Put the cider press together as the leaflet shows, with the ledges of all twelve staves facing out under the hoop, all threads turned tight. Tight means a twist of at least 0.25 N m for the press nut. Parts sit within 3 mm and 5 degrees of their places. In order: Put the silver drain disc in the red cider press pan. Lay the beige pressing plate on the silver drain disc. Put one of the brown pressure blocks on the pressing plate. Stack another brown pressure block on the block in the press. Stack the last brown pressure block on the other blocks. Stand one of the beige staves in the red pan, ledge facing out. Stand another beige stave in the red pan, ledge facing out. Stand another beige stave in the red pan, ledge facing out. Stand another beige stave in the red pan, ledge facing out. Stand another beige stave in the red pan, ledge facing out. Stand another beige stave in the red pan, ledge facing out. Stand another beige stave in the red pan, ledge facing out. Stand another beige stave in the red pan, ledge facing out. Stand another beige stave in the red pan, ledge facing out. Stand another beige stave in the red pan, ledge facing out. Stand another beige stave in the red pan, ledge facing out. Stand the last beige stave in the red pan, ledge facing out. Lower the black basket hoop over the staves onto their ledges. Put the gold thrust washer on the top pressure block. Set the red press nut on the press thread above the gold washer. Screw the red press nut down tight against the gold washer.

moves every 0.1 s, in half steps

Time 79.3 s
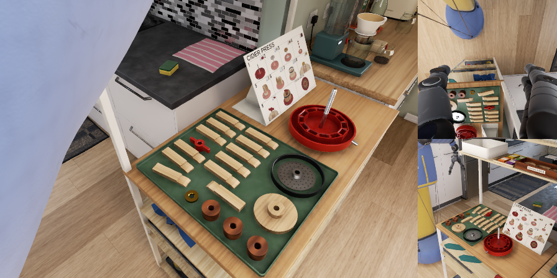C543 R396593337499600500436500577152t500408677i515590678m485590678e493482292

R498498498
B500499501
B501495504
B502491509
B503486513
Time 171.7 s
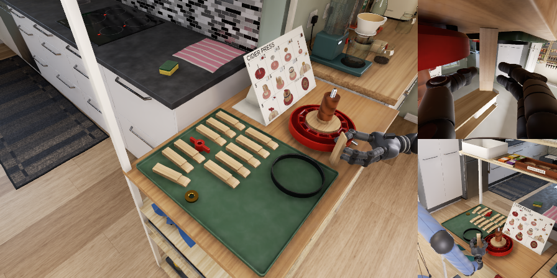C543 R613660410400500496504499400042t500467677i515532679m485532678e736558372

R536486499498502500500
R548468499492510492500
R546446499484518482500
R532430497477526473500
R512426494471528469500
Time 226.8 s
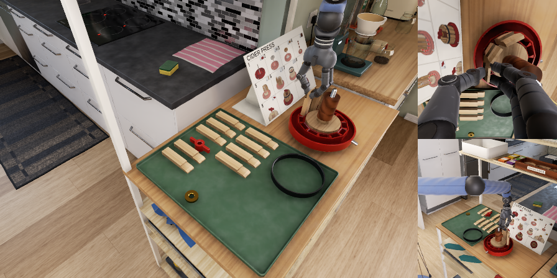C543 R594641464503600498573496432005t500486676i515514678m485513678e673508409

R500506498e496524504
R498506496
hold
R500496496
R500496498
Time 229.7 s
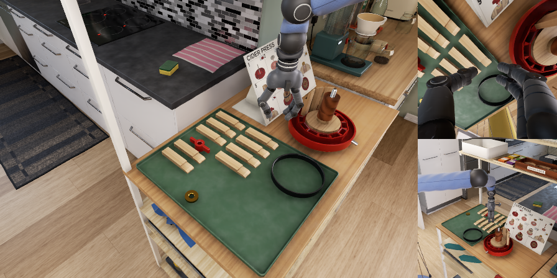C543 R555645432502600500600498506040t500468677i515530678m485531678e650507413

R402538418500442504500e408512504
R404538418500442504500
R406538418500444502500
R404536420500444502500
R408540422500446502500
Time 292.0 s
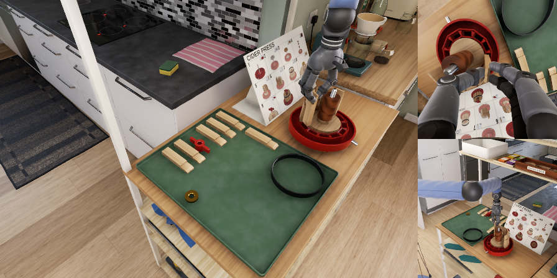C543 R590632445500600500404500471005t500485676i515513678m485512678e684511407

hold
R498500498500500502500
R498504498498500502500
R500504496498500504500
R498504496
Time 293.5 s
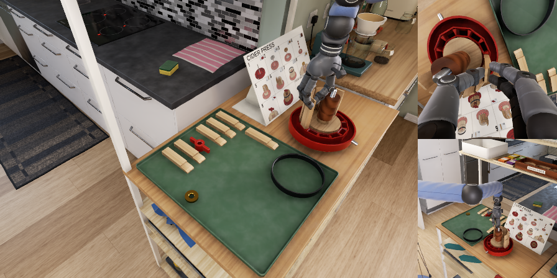C543 R589638446496600497405495471005t500485676i515513678m485512678e686515406

R498506496
R500506496
R500508496
R500508498
R498510498
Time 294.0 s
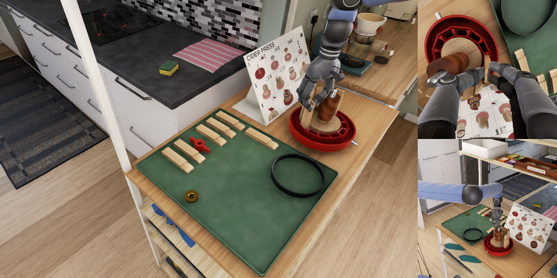C543 R589641445496600497405495471005t500485676i515513678m485512678e686516407

R500496496
R500496496
hold
hold
hold
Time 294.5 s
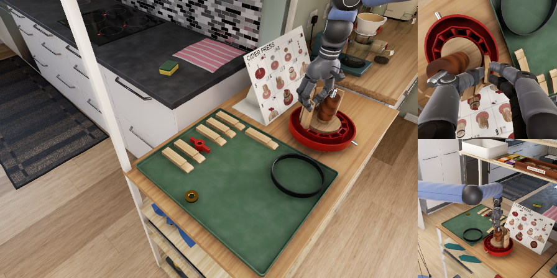C543 R589641445496600497405495471005t500485676i515512677m485512678e686516407

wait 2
R498500498
R498504498
R500508498
R500496498
hold
R498498498
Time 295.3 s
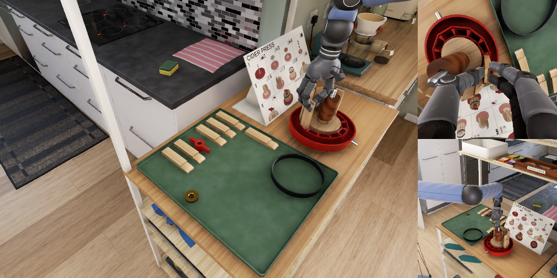C543 R589641445496600498405495471005t500485676i515512677m485512678e686517407

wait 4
R500500496
R500504496
R500508498
R498512498
R500498498
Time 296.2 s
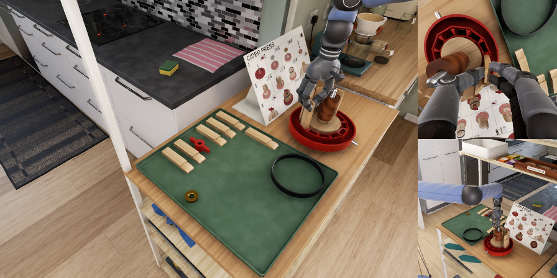C543 R589641445496600498405495471004t500485676i515512677m485512678e686517407

R500496498
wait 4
Rt500511495i500492497m500489495
Rt500505498i500496499m500495498
Rt500499500i500501500m500501500
Rt500498500i500502500m500502500
Rt500498500i500503500m500503500
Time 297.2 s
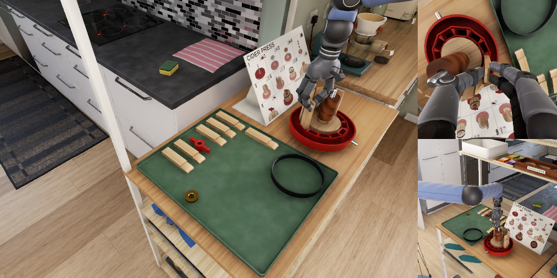C543 R589641446496600497405495471008t500483676i515514678m485513678e686517407

hold
Rt500499500
R498480496i500501500m500502500
R496460496t500499500i500502500m500503500
R478444489500484500500t500490500i500511500m500511500
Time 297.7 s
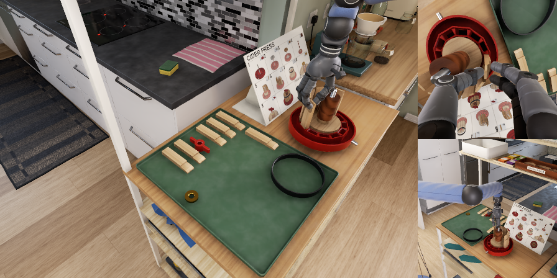C543 R589638446496600498405495471013t500481676i515516678m485517678e687516406

R454442483500464500500t500487500i500514500m500514500
R425464474502440500500t500489500e440472517
R403500468504418500500e409484524
R391522465504406500500e395496525
R389528463504404502500e393498521
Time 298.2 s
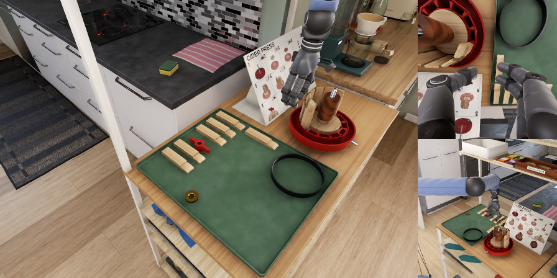C543 R569633439497600497436496423039t500468676i515530678m485530678e669510411

R391526463504404502500e396494515
R393524461504402502500e388498513
R393524461504402502500e390502509
R391524463504404502500e382496503
R391530461504404502500e378498497
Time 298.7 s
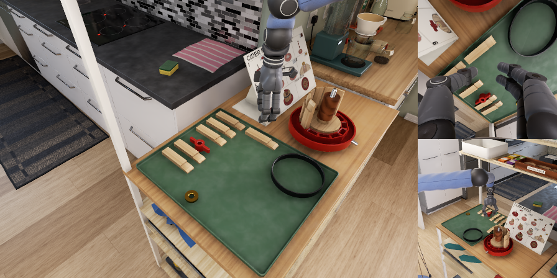C543 R541641430498600498519498402040t500468676i515530678m485530678e640508413

R389524463504404502500
R391524463502404502500
R391524463502404502500
R391526463502404502500e371496473
R391526463504402502500e371498467
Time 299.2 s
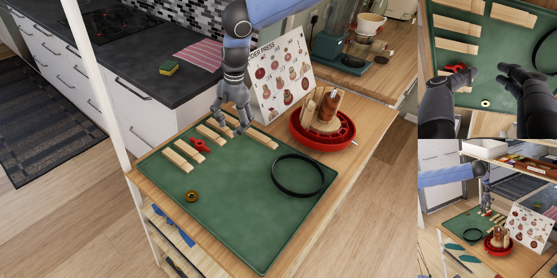C543 R512649421499600498587500451040t500468676i515530678m485530678e607506409

R391524463504402502500e373500461
R391524461502404500500
R391524463502404500500
R391526463502404502500
R397530465502408502500e393540447
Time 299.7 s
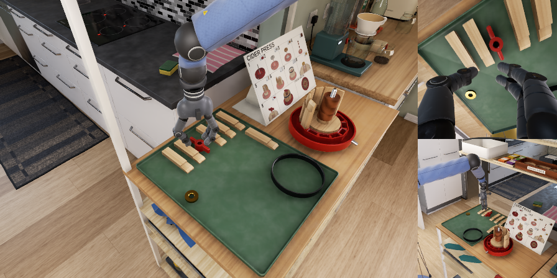C543 R484656412500600499593500536040t500468676i515530678m485530678e574506396

R405536468502416502500e417574460
R435544476502440502500e453588479
R470544487502470500500e478582493
R494532494502490500500e494560502
Re496524500
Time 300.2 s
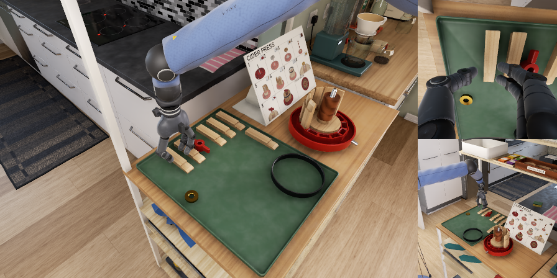C543 R469666408501600499568500573040t500468676i515530678m485530678e562522391

R500502496
hold
hold
R500504498
R500514496e498534500
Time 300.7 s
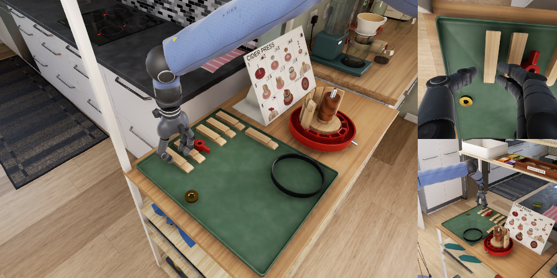C543 R469667408500600500568500574040t500468676i515530678m485530678e562523391

R500526496500502500500e500550500
R502534498e500554498
R500532498e494542494
R498522496e492528492
R498512494e492520492
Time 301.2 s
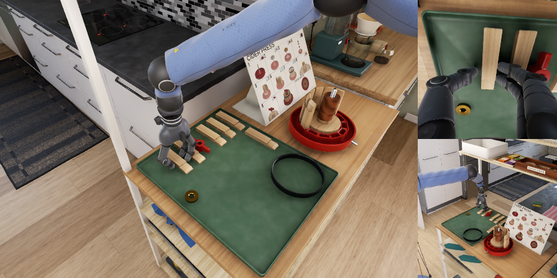C543 R469675407500600499568500573040t500468676i515530678m485530678e562532391

Re494510494
R498500494
R494506490
R492502492
R496500494
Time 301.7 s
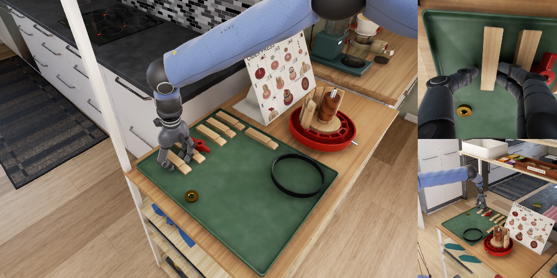C543 R468676407500600500569500573039t500469676i515530678m485531678e561533390

hold
Rt500504500i500496500m500495500
hold
Ri500496500
Rt500504500i500496500m500496500
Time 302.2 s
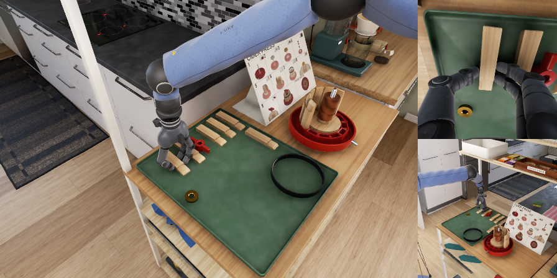C543 R468676406500600500568500573032t500472676i515527678m485527678e561533390

Ri500496500m500496500
Rt500504500i500500501m500496500
Rt500500501m500499500
Rt500507498i500495499m500495499
Rt500513496i500490497m500490497
Rt500517493i500486495m500487495
hold
Rt500517494i500486496m500487496
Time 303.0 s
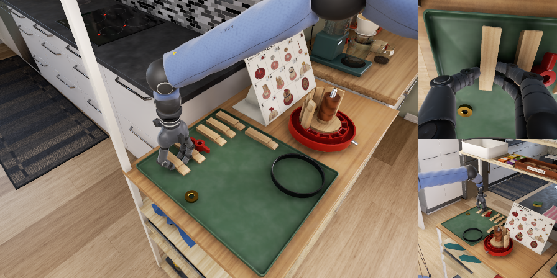C543 R468676407500600500569500573026t500475676i515524678m485523678e562533390

hold
hold
R504478496500502502500
R512460496500504504500
R536452497498514510500e561460540
R560460491494526516500e603470559
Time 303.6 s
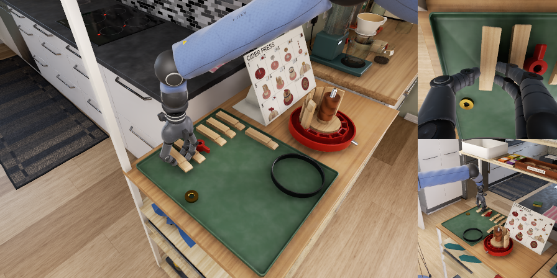C543 R471670406496600500572503570026t500475676i515524678m485523678e569527395

R574462492491532522500
R578466492491534524500
R576470492491534522500
R576472490489534522500
R576474490487534524500
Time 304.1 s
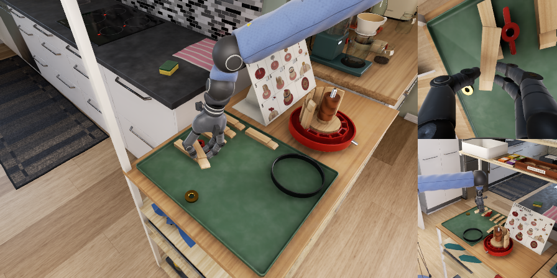C543 R492661404474597497587525542026t500475676i515524678m485523678e606525410

R582474490487536524500
R586476490485536526500
R588478490483536526500e670532506
R590480492481534526500e668534496
R588480490479534525500e666532486
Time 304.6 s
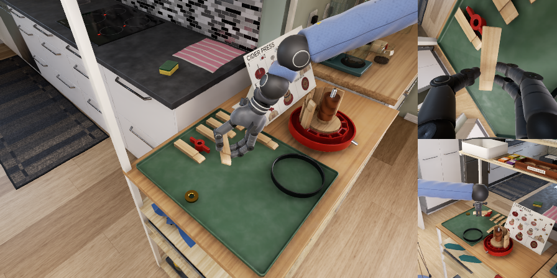C543 R514655403452588496587548508026t500475676i515524678m485523678e649531414

R592486490475534525500
R592480492475534527500
R596484492473534527500
R598486492471534529500
R600486492467532531500e660528430
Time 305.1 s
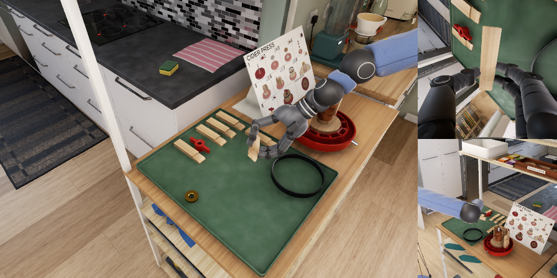C543 R538650401431572495570564469026t500475676i515524678m485524678e693541404

R606488493463532531500e652520422
R612488493459532533500e646514414
R618490495455530535500
R624492495453528537500
R626498501449528537500
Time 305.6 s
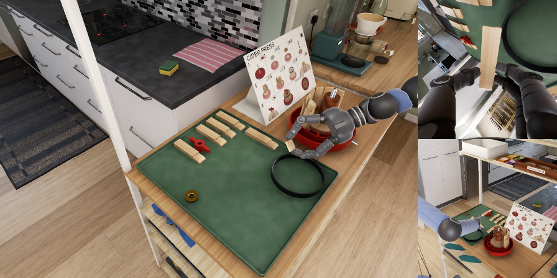C543 R568647401412547494537560429026t500475676i515524678m485524678e729544382

R626506507447524537500
R624514515445520537500
R622520519445516537500
R613526523449512535500
R603528525451510533500e494540498
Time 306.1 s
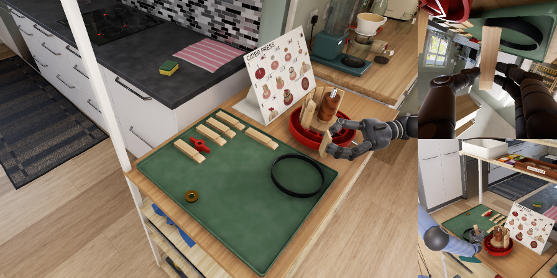C543 R599650406401516494509525404026t500475676i515524678m485524678e743546368

R590534520457508529500e482552508
R572540516465506525500
R548544507478504517500
R520540498
R502526496
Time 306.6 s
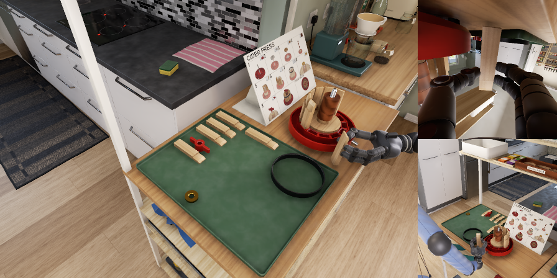C543 R613660410400500496504504400026t500475676i515524678m485524678e739558369

R496512498
hold
R498500496498500500500
hold
R498500496500500500500
Rt500508498i500493498m500493498
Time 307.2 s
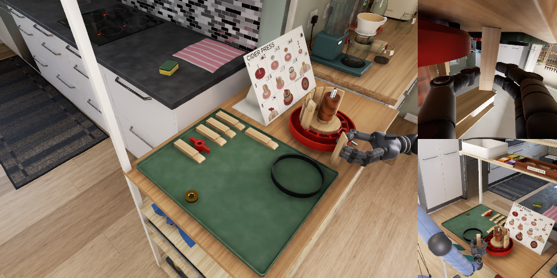C543 R613660410400499497503504400026t500475676i515524678m485523678e738560369

Rt500501500i500499500m500499500
Rt500499500i500502500m500502500
Rt500498500i500503500m500503500
Rt500497500i500504500m500504500
Rt500495500i500505500m500506500
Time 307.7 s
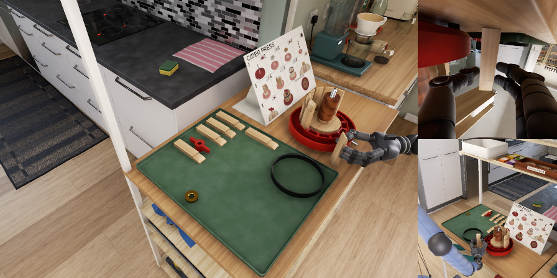C543 R613661410400499497503504400033t500472677i515528678m485527678e738560369

Rt500495500
Rt500497500
hold
hold
R510496498
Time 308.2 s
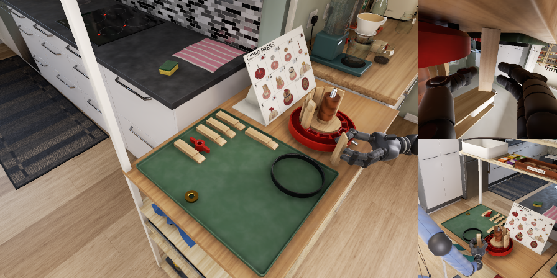C543 R613661410400500497503504400042t500467677i515531678m485531678e738560369

R528492499
R544476499494506494500
R548454497486514486500
R540434495479524475500
R520426492471530469500
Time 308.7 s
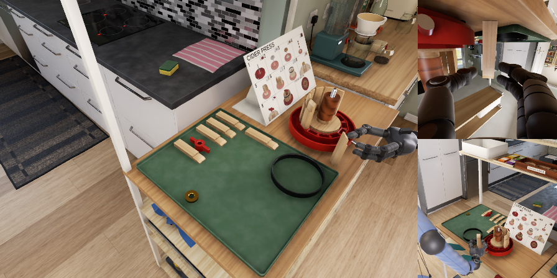C543 R623653410401509506493495400042t500467677i515531678m485531678e749546361

R506422492467532467500
R500420494465534463500
R498422496465536461500t500506500i500494500m500494500
R494434494463538459500i500496500m500496500
R486452494463538459500t500506499i500495499m500496499
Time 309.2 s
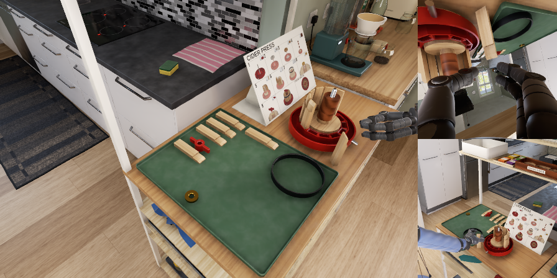C543 R623636410415545528457473414034t500472677i515528678m485528678e764522341

R476472495463536461500t500504500i500496500m500496500
R470488497463536461500t500504500i500495500m500495500
R468494499465534463500t500504500i500496500
R470496499467532465500t500504500i500495500m500495500
R470498499469532465500t500504499i500497499m500497499
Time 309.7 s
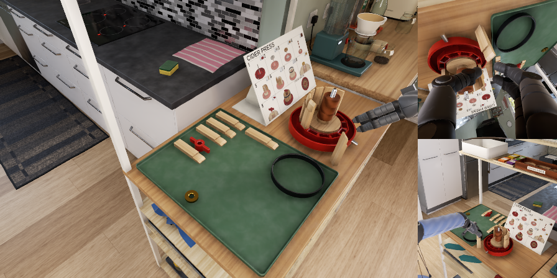C543 R618633409445577531424469443022t500478676i515522678m485522678e760525348

R468500499469532465500t500501500i500499500m500499500
R470502501467532465500t500503499i500497499m500497499
R472508501467532465500t500508497i500493498m500493498e387554623
R472514499467532465500t500501500i500499500m500499500e375546621
R474520499467534463500t500503500i500498500m500498500
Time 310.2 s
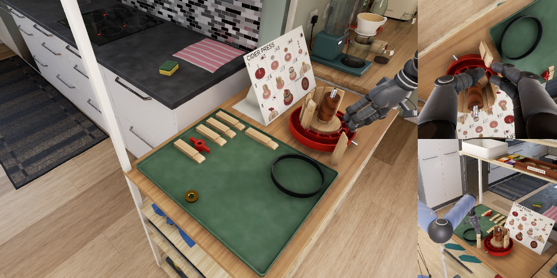C543 R612635410477596518405482475010t500484674i515516676m485517676e737538376

R476522497467532465500t500495503i500503502m500503502e371528601
R480518498473526471500e392496579
R486512496481518478500t500496501m500502501e421468558
R492506496490510488500i500501500e451476533
R496500496496504494500e480492514
